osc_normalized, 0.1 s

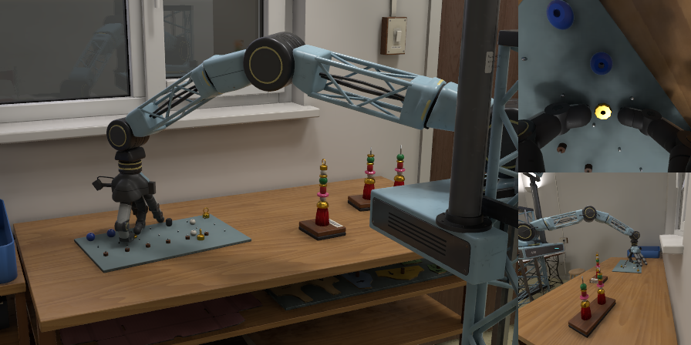R 762 570 12, 0 0 -100, 81 -59 0, 30, tips 0 -28 158, 30 125 157, 0 25 160, -30 122 159. Base. Camera -875 940 629, 88 -39 -26, -41 -91 0

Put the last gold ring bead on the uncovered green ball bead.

[0.000, 0.000, 0.000, 0.000, 0.000, 0.000, 0.73, 0.000, 0.000, 0.000, 0.000, 0.000, 0.000, 0.000, 0.000, 0.000, 0.000, 0.000, 0.000, 0.000, 0.000, 0.000]
